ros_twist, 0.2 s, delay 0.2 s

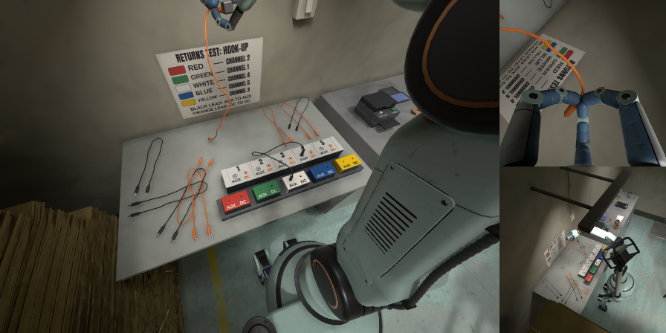R 599 109 1363, 65 56 -51, 50 19 85, 1, tips 0 -13 132, 8 3 132, -4 2 133. Base. Camera 39 189 1503, 51 -17 -85, -31 -95 0

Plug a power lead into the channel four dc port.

twist: {linear: {x: -0.100, y: -0.144, z: -0.157}, angular: {x: 0.12, y: 0.46, z: -0.15}}
gripper: {position: 0.000}
thumb: {thumb_x: 0.000, thumb_y: -0.004, thumb_z: 0.005}
index: {index_x: 0.009, index_y: 0.004, index_z: 0.005}
middle: {middle_x: -0.009, middle_y: 0.010, middle_z: 0.010}
cmd_vel: {linear: {x: 0.000, y: 0.000}, angular: {z: 0.00}}
